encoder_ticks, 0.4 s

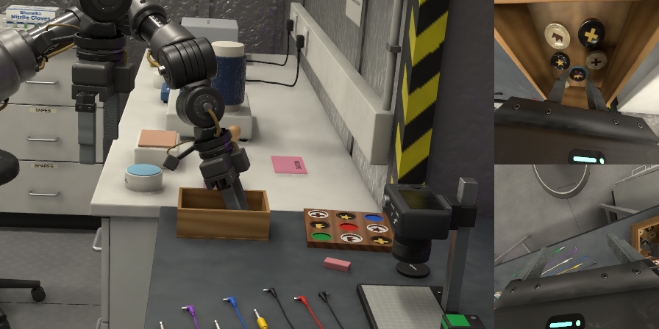R joints 154 -8 -116 98 -38 57 -151, 381 61 231, 0 0 -100, 0 100 0, 110. L joints -56 131 50 115 -56 -6 147, 561 349 27, 40 -4 -91, 9 100 0, 37. Torso joints 640. Camera 679 -1018 576, -8 95 -31, 99 10 6
3796,1954,727,3164,1611,2691,328,110,1410,3542,2619,3356,1412,1982,3720,37,640

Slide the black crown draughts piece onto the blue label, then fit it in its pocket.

3796,1955,727,3164,1611,2691,328,110,1404,3542,2616,3356,1417,1977,3719,37,640
